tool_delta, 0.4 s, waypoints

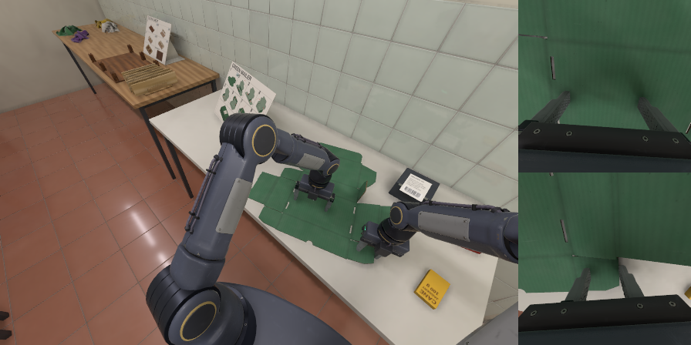R 349 659 257, -6 100 2, 90 6 -42, 45. L 199 669 449, 0 100 0, 90 0 -43, 110. Base. Camera 684, 0 74 67, 100 0 0

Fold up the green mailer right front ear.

R500479460520500499499 L498500509500499499501 B500500500
